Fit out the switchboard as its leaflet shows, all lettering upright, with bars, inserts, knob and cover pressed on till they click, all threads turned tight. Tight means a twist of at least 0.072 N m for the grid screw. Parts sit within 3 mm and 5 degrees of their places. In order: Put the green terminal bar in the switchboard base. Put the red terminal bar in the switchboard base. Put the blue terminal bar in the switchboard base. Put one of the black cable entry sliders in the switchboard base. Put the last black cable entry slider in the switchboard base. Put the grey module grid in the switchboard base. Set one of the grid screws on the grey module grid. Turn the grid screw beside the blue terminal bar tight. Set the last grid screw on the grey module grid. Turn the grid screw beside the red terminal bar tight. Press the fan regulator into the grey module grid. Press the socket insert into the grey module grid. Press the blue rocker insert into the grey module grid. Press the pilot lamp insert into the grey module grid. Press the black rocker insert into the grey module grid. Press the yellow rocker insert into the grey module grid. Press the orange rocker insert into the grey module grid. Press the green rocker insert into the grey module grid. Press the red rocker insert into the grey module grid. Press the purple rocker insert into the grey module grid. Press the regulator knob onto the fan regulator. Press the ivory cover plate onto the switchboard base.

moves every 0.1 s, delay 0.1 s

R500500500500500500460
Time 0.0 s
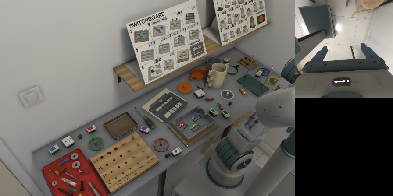C548 R675744427500600500570500571110e618629392

R498501503500500500460
R494502507500501500460
R487506515500503500460
R480511524500505500465
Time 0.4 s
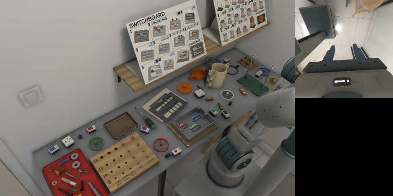C548 R674745429500600500571500570043e618629392

R473516533500507500500
R468519540500508500500
R464520544500509500500
R463521545500509500500
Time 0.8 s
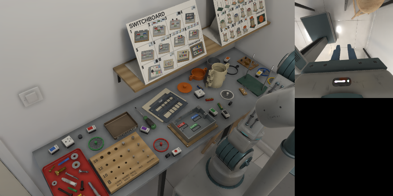C548 R665750441500600499577500564023e617630399

R463521545500509500500
R463520545501509500500
R463519545501509500500
R463518544500509500500
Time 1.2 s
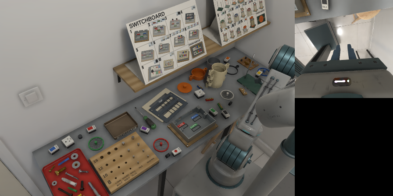C548 R648760461500600500585500553023e616634412

R466518542500509500500
R470516537500507500500
R478514527501505500500
R486511517501503500500
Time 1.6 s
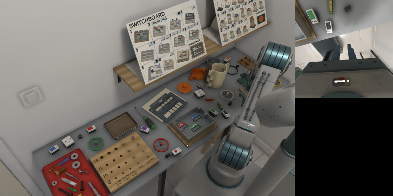C548 R636767478501600499590500543023e612640425

R493507508
R498503503500501501500
hold
R500500499
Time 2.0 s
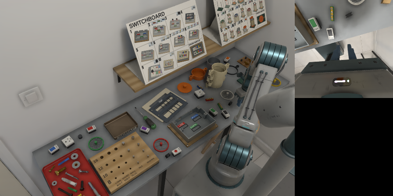C548 R633769481500600499591500540023e610643430

hold
hold
hold
R497502503
R492505508500502500500
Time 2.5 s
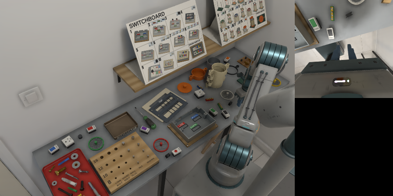C548 R633769481500600499591500541023e611643429

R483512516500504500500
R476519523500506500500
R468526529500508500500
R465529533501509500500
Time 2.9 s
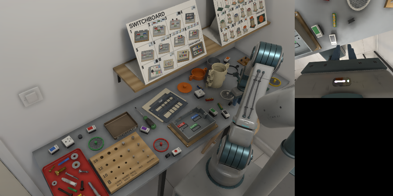C548 R627774486500600499593500536023e608646435

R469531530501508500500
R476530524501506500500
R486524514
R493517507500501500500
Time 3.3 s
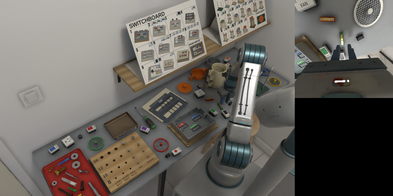C548 R615786498500600500597500526023e602657447

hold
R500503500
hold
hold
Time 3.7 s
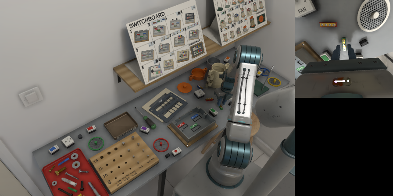C548 R614790500500600500597500525023e601660450

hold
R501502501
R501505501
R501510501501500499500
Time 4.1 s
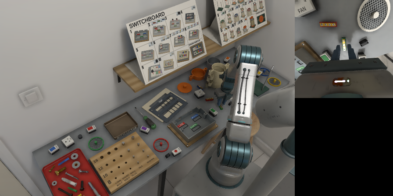C548 R614790500500600500597500525023e601660450

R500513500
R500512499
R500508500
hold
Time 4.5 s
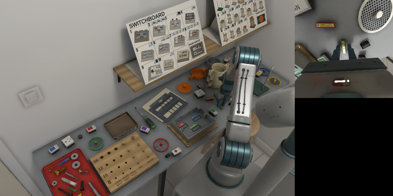C548 R614795500501600501597499525023e601663452

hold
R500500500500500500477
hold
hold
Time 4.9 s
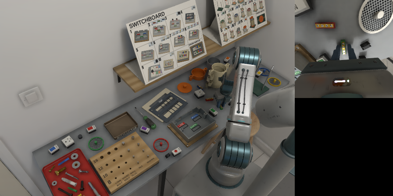C548 R614796500501600501597499525014e601664453

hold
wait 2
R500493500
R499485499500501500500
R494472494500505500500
